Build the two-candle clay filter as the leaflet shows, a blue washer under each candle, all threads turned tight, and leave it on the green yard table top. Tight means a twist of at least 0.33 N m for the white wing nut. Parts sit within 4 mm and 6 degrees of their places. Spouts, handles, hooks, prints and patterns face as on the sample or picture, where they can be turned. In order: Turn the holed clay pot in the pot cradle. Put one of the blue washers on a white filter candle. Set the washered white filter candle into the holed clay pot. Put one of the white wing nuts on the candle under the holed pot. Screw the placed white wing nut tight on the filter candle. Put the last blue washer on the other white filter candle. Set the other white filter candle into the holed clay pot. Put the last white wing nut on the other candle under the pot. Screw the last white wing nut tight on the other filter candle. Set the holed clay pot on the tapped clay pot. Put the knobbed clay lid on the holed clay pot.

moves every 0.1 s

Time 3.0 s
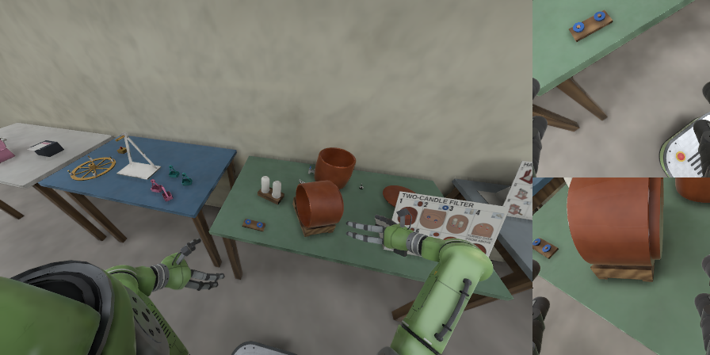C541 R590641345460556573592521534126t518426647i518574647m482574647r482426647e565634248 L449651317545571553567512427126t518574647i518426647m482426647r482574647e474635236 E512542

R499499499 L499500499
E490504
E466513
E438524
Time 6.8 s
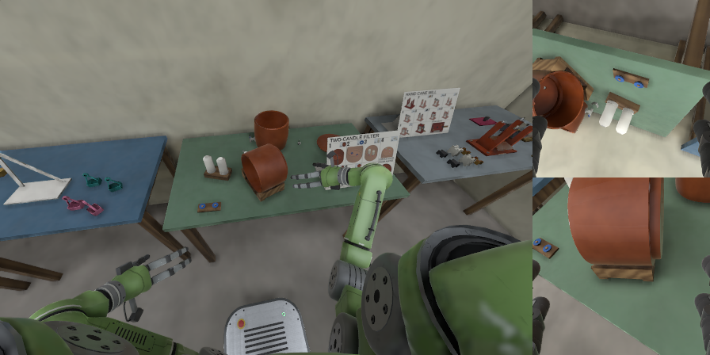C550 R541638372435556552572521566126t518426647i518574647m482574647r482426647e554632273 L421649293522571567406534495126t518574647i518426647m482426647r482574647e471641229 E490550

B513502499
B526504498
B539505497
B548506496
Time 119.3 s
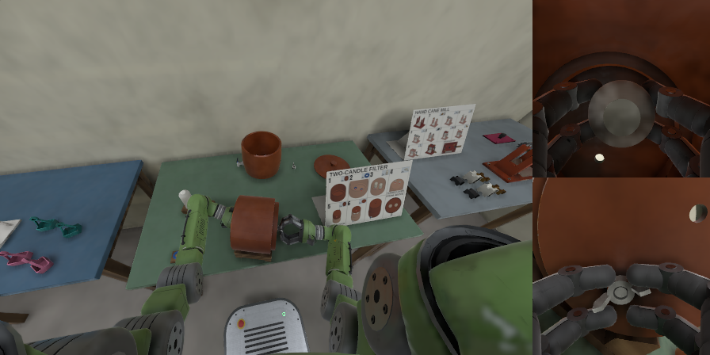C550 R514681333401500511506419558007t518489630i518512631m482511631r482488631e550645263 L489681336590539481513518598029t519523645i518477645m482477646r482524645e444637274 E490550

R499499499484500502500 Li504543477m504548467r504453470
R499500499463500504500 Li504543477m504548466r504454470
R499500499449500506500 Li504543477m504548466r504454470
R499500499445500506500 Li504543477m504548466r504454470
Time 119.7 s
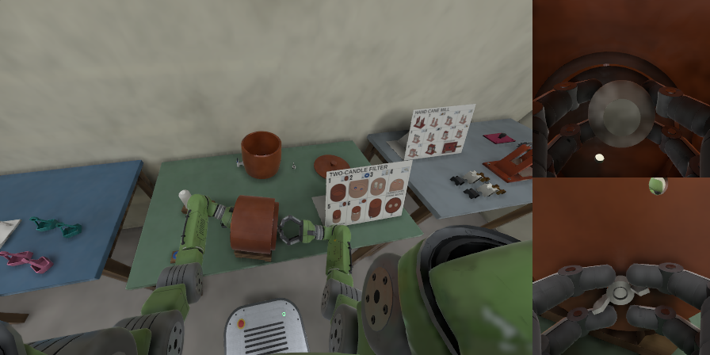C550 R513681333401500511510461592007t518489630i518512631m482511631r482488631e551644263 L489681336590539481513518598029t519523645i518477645m482477646r482524645e444637274 E490550

R499499499445500506500 Li504543477m504548467r504453470
R500499499445500506500r500501500 Li504543477m504548467r504453470
R500500498445500506500 Li504543477m504548466r504454470
R500500499445500506500i500499500 Li504543477m504548467r504454470
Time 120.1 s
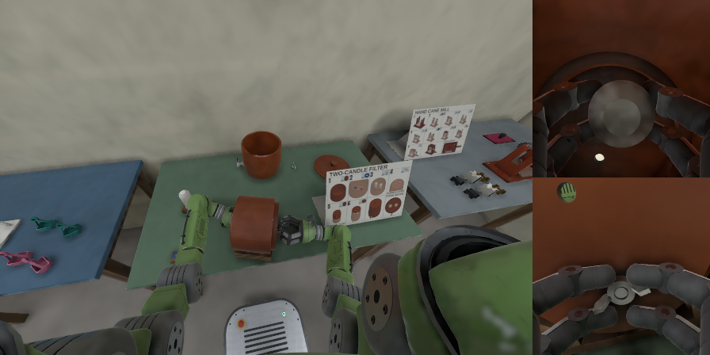C550 R513681333401500511510539592007t518489630i518512631m482511631r482489631e551642264 L489681336590539481513518597029t519523645i518477645m482477646r482524645e444637274 E490550

R499499499445500506500 Li504543477m504548467r504454470
R499499499445500506500e501496503 Li504543477m504548467r504453470
R500499499445500506500 Li504543477m504548467r504454470
R501499499445500506500r500499500 Li504543477m504548467r504454470
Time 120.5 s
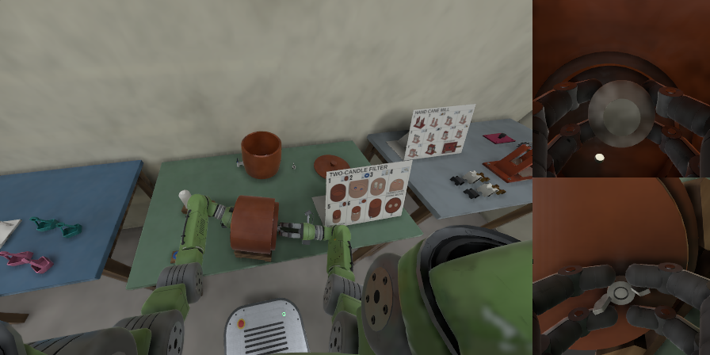C550 R513681333401500511505589545006t518489630i518511630m482511631r482489631e551640265 L489681336590539481513518597029t519523645i518477645m482477646r482524645e444637274 E490550

R501499499445500506500 Li504543477m504548467r504453470
R501499499445500506500 Li504543477m504548467r504453470
R501499499445500506500 Li504543477m504548467r504454470
R502499499446500506500 Li504543477m504548466r504454470
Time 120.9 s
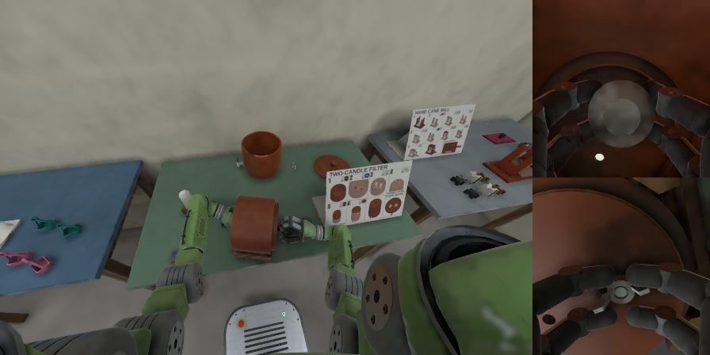C550 R514681333401500511495591458007t518489630i518512631m482511631r482488631e552636268 L489681336590538481513518598029t519523645i518477645m482477646r482524645e444637274 E490550

R506499498466500504500 Li504543477m504548467r504453470
R513499498496500500500 Li504543477m504548467r504453470
R513500498526500497500 Li504543477m504548467r504454470
R507500498545500495500 Li504543477m504548466r504454470
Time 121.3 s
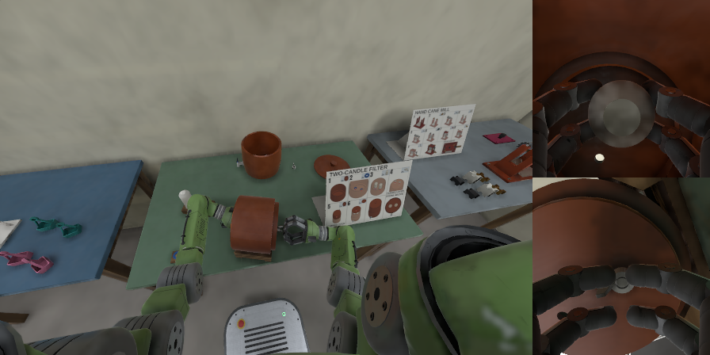C550 R518681332401500511496593462006t518489630i518511631m482511631r482488631e554635269 L489681336590539481513518598029t519523645i518477645m482477646r482524645e444637274 E490550

R501500499555500494500 Li505543477m504548466r504454470
R500499499557500494500 Li505543477m504548466r504454470
R500499499557500494500 Li505543477m504548467r504453470
R500499499557500493500 Li505543477m504548467r504453470
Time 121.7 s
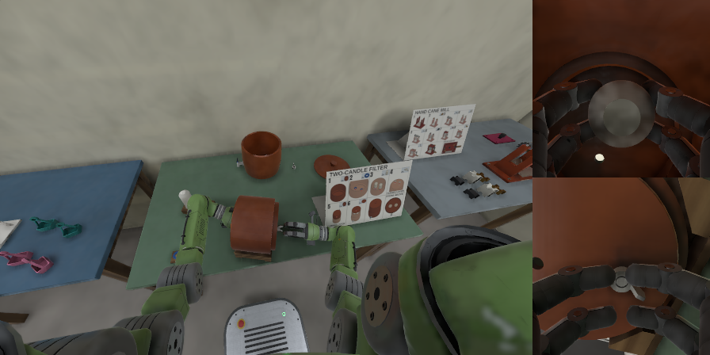C550 R518681332401500511504591542006t518489630i518511631m482511631r482488631e553639267 L489681336590539481513518598029t519523645i518477645m482477646r482524645e444637274 E490550

R500499499558500493500 Lt498470486i505543477m504548466r504454470
R500499499558500494500 Li505543477m504548466r504454470
R500500499557500494500 Li505543477m504548466r504454470
R500500499557500494500 Li505543477m504548466r504454470
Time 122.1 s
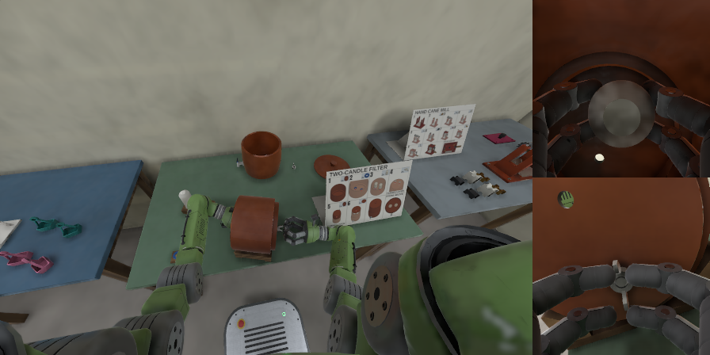C550 R518681332401500511510539592006t518489630i518511631m482511631r482488631e552642265 L489681336590539481513518598029t519523645i518477645m482477646r482524645e444637274 E490550

R500499499557500494500 Li505543477m504548466r504454470
R500499499557500494500 Li505543477m504548467r504454470
R500499499557500494500 Li505543477m504548467r504454470
R499500499557500494500 Li505543477m504548466r504454470
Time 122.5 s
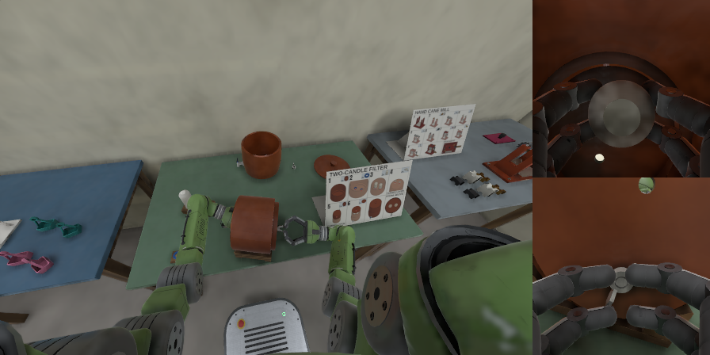C550 R518681332401500511509450586006t518489630i518511631m482511631r482488631e552644264 L489681336590539481513518598029t519523645i518477645m482477646r482524645e444637274 E490550

R494499500547500495500 Li505543477m504548466r504454470
R486499501532500496500 Li505543477m504548466r504454470
R486499500502500500500 Li505543477m504548466r504454470
R492500499469500503500i500501500 Li505543477m504548467r504454470
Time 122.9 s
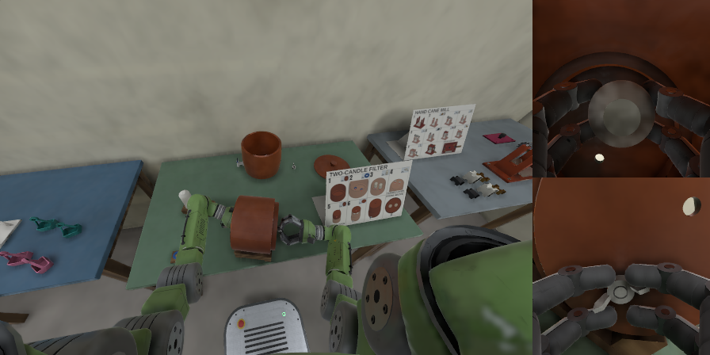C550 R514681332401500511508429570006t518489630i518511630m482511631r482489630e550645263 L489681336590539481513518598029t519523645i518477645m482477646r482524645e444637274 E490550

R498499499450500505500 Li505543477m504548467r504454470
R499499499445500506500 Li505543477m504548467r504454470
R499500499445500506500 Li505543477m504548467r504454470
R499500499445500506500 Li505543477m504548467r504454470
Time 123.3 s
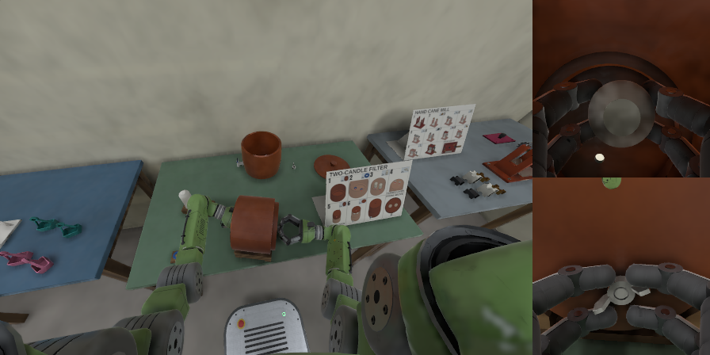C550 R513681333401500510510500599006t518489630i518511630m482511631r482489630e550643263 L489681336590539481513518597029t519523645i518477645m482477646r482524645e444637274 E490550

R500499499445500506500 Li505543477m504548466r504454470
R500499499445500506500i500501501 Li505543477m504548466r504454470
R499499499445500506500r500500501 Li505543477m504548467r504454470
R499499499445500506500e500497503 Li505543477m504548467r504454470
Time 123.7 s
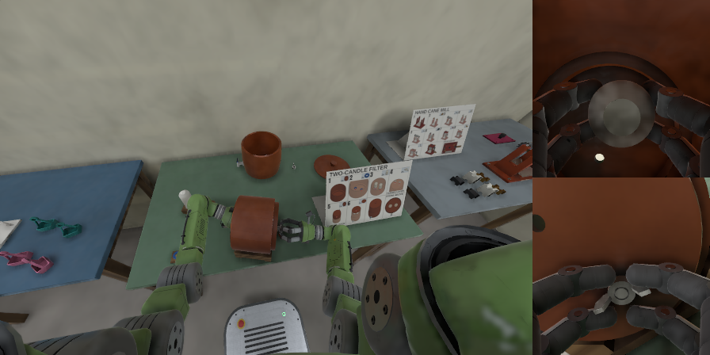C550 R513681333401500511508564576007t518489630i518512631m482511631r482489630e551641265 L489681336590539481513518597029t519523645i518477645m482477646r482524645e444637274 E490550

R500499499445500506500 Li505543477m504548467r504454470
R501499499445500506500 Li505543477m504548466r504454470
R501500499444500506500 Li505543477m504548467r504454470
R501500499444500506500 Li505543477m504548467r504454470
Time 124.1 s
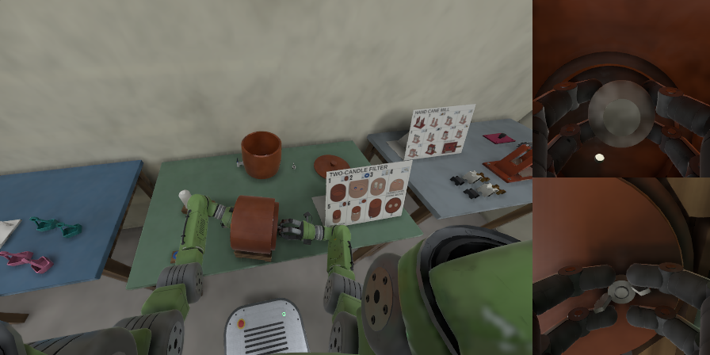C550 R513681333401499511499600496007t518489630i518512631m482511631r482489631e552639266 L489681336590539481513518597029t519523645i518477645m482477646r482524645e444637274 E490550

R501499499445500506500 Li505543477m504548466r504454470
R501499499446500506500 Li505543477m504548466r504454470
R501499499461500504500r500499500 Li505543477m504548467r504454470
R501499499482500502500i500499500 Li505543477m504548467r504454470
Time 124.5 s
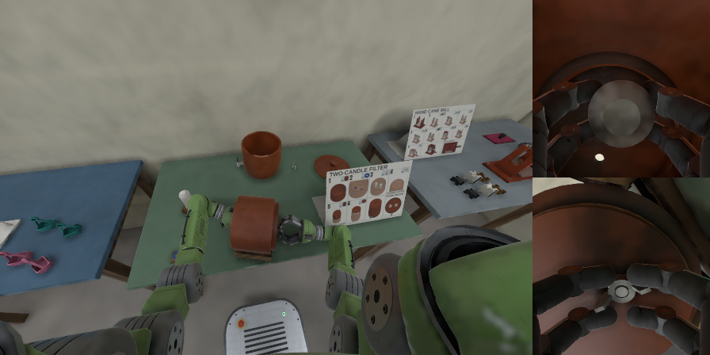C550 R514681333401499511493579439007t518489630i518512631m482511631r482489631e553636268 L489681336590539481513518598029t519523645i518477645m482477646r482524645e444637274 E490550

Ri500499499 Li505543477m504548467r504454470
Rr500500499 Li505543477m504548466r504454470
Li505543477m504548466r504454470
R505500499506500499500 Li505543477m504548467r504454470
R512500498514500498500 Li505543477m504548467r504454470
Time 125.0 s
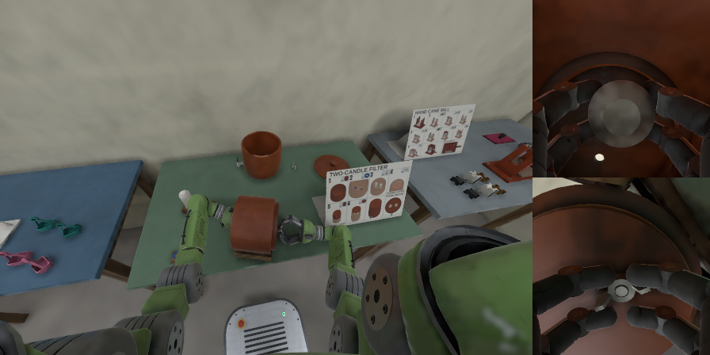C550 R514681332401499511493579439007t518489630i518512631m482511631r482488630e553636268 L489681336590539481513518598029t519523645i518477645m482477646r482524645e444637274 E490550

R512499498530500496500 Li505543477m504548466r504454470
R507499498546500495500 Li505543477m504548466r504454470
R502499498555500494500 Li505543477m504548466r504454470
R500500499556500494500 Li505543477m504548466r504454470
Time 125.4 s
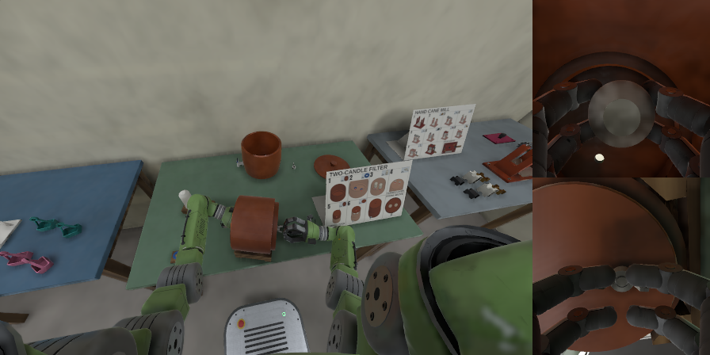C550 R518681332401500511499600492006t518489630i518511630m482511631r482488630e553638267 L489681336590539481513518598029t519523645i518477645m482477646r482524645e444637274 E490550

R500500499557500494500 Li505543477m504548466r504454470
R500499499557500494500 Li505543477m504548466r504454470
R500499499557500494500 Li505543477m504548466r504454470
R500499499557500494500 Li505543477m504548467r504454470
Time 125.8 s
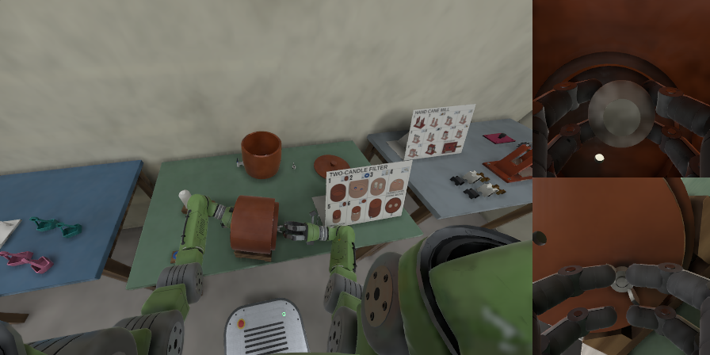C550 R518681332401500511506580560006t518489630i518511630m482511631r482488630e552641266 L489681336590539481513518598029t519523645i518477645m482477646r482524645e444637274 E490550

R500499499558500494500 Li505543477m504548467r504454470
R500500499558500494500 Li505543477m504548466r504454470
R500500500557501494500 Li505543477m504548466r504454470
R500499499557501494500 Li505543477m504548466r504454470
